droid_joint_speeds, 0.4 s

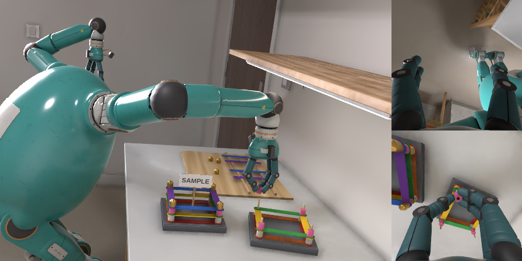R joints 105 126 -81 102 109 -84 13, 374 -566 107, 4 0 -100, 97 -22 4, 4, tips 0 -12 145, 12 10 147, -12 10 147. L joints 138 128 -68 130 -52 115 -48, 264 390 236, 0 -1 -100, 0 -100 1, 126, tips 0 75 145, 12 -74 147, -12 -74 147. Torso joints 352. Base. Camera -450 -1351 537, 58 78 -25, 82 -57 11

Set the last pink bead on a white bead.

[-0.04, 0.02, -0.06, -0.12, 0.01, 0.06, -0.17, 1.00, 0.000, 0.000, 0.000, 0.000, 0.000, 0.000, 0.000, 0.000, 0.000, 0.00, 0.00, 0.00, 0.00, 0.00, 0.00, 0.00, 0.00, 0.000, 0.000, 0.000, 0.000, 0.000, 0.000, 0.000, 0.000, 0.000, 0.000, 0.000, 0.000, 0.000]
